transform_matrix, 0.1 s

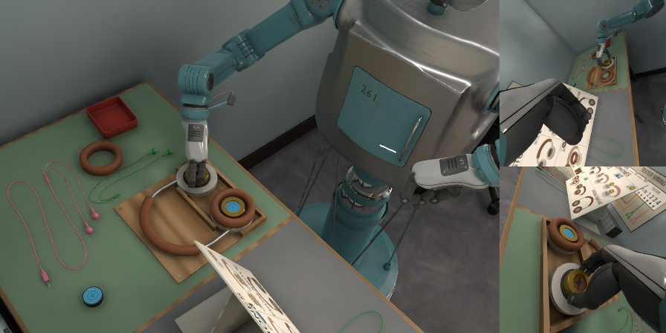R 456 -262 43, 0 -1 -100, 73 68 0, 48, tips 14 15 124, 22 78 125, 4 78 126. L 385 202 308, 0 0 -100, -57 82 0, 0, tips 21 -44 80, 18 -45 123, 6 -44 75. Base. Camera 1005 282 969, -53 -38 -75, -67 73 10
right matrix: -0.682 0.731 0.003 0.456 0.731 0.682 -0.008 -0.262 -0.008 -0.003 -1.000 0.043; gripper: 0.048; thumb: 0.014 0.015 0.124; index: 0.022 0.078 0.125; middle: 0.004 0.078 0.126
left matrix: -0.823 -0.568 0.002 0.385 -0.568 0.823 0.003 0.202 -0.003 0.002 -1.000 0.308; gripper: 0.000; thumb: 0.021 -0.044 0.080; index: 0.018 -0.045 0.123; middle: 0.006 -0.044 0.075
base: 0.000 0.000 0.000

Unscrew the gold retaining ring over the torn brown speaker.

right matrix: -0.937 0.350 -0.006 0.456 0.350 0.937 -0.003 -0.262 0.004 -0.005 -1.000 0.043; gripper: 0.032; thumb: 0.016 0.051 0.114; index: 0.021 0.056 0.120; middle: 0.005 0.063 0.121
left matrix: -0.823 -0.568 0.002 0.386 -0.568 0.823 0.003 0.202 -0.003 0.002 -1.000 0.308; thumb: 0.021 -0.044 0.081; index: 0.017 -0.047 0.124
